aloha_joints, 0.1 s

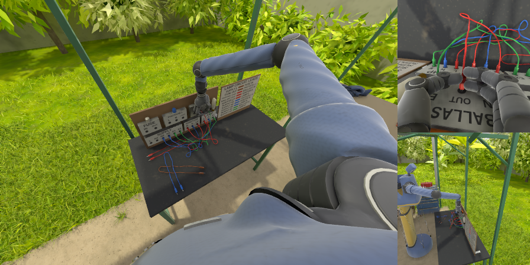R joints 95 42 -115 86 -70 0 36, 850 -381 219, 4 -8 -100, -14 99 -8, 1, tips 0 -14 159, 15 8 160, -15 11 161. Torso joints 921. Base. Head -23 49. Camera 130 -39 914, 60 -26 -76, -40 -92 0
[1.664, 0.733, -2.011, 1.503, -1.226, 0.003, 0.634, 0.01, 0.000, -0.014, 0.159, 0.015, 0.008, 0.160, -0.015, 0.011, 0.161, 0.921, 0.000, 0.000, 0.000, -0.407, 0.851]

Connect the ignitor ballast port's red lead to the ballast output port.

[1.664, 0.721, -2.008, 1.477, -1.227, 0.011, 0.620, 0.00, 0.000, 0.007, 0.144, 0.015, -0.009, 0.149, -0.015, -0.008, 0.149, 0.921, 0.000, 0.000, 0.000, -0.406, 0.851]
